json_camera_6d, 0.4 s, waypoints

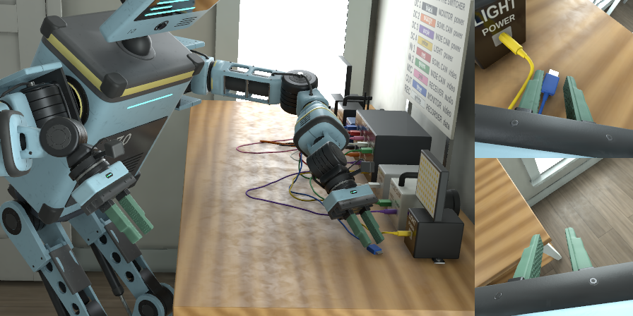R -170 126 1221, 63 78 0, -36 29 -88, 32. L 290 174 1518, 41 80 -43, -82 12 -56, 28. Base. Camera 679, 4 -94 -33
{"right": {"position": [-0.170, 0.126, 1.221], "rotation": [0.689, -0.555, -0.467, -0.362, 0.295, -0.884], "gripper": 0.032}, "left": {"position": [0.290, 0.174, 1.518], "rotation": [0.396, -0.584, -0.709, -0.820, 0.123, -0.559], "gripper": 0.028}, "base": [0.000, 0.000, 0.000]}

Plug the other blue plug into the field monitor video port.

{"right": {"position": [-0.170, 0.126, 1.221], "rotation": [0.689, -0.555, -0.467, -0.362, 0.295, -0.884], "gripper": 0.032}, "left": {"position": [0.296, 0.182, 1.524], "rotation": [0.395, -0.585, -0.709, -0.820, 0.124, -0.559], "gripper": 0.029}, "base": [0.000, 0.000, 0.000]}
